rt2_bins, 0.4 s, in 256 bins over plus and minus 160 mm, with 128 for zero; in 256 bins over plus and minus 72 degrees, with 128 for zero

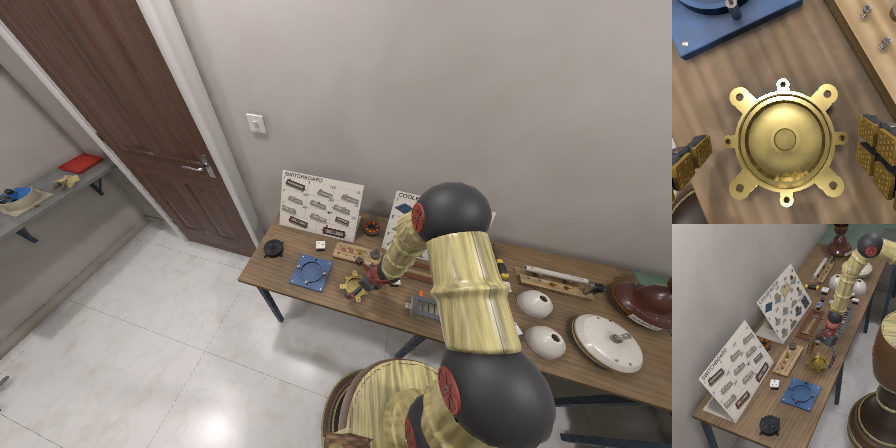R 486 137 41, 24 32 -92, 80 -60 0, 132. Base. Camera 54 198 958, 64 4 -77, 7 -100 0

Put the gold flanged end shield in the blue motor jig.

0 128 127 110 128 128 127 0 128 128 128
